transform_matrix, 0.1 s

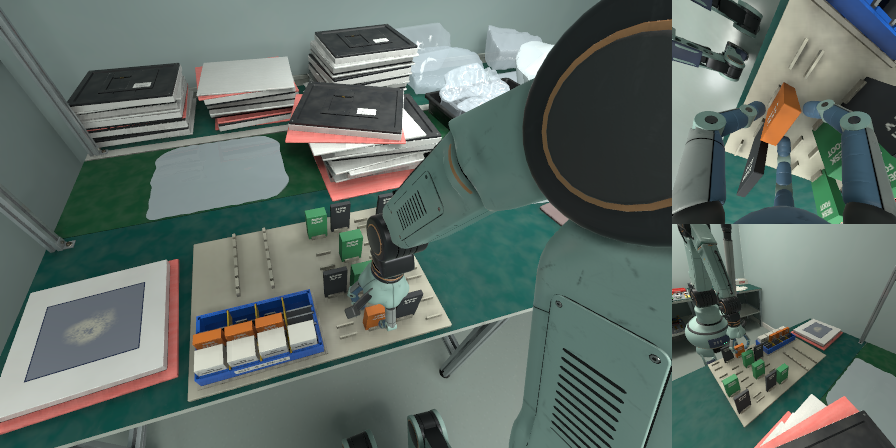R 310 27 826, 0 2 -100, 100 0 0, 50, tips 0 -33 147, 28 17 147, -29 17 146. Base. Camera 52 190 1437, 63 -17 -75, -26 -96 0
matrix: -0.005 1.000 -0.003 0.310 1.000 0.005 0.016 0.027 0.016 -0.003 -1.000 0.826; gripper: 0.050; thumb: 0.000 -0.033 0.147; index: 0.028 0.017 0.147; middle: -0.029 0.017 0.146
base: 0.000 0.000 0.000

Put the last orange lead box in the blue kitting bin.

matrix: -0.005 1.000 -0.003 0.310 1.000 0.005 0.016 0.027 0.016 -0.003 -1.000 0.827; gripper: 0.039; thumb: 0.000 -0.027 0.147; index: 0.025 0.014 0.147; middle: -0.025 0.015 0.146
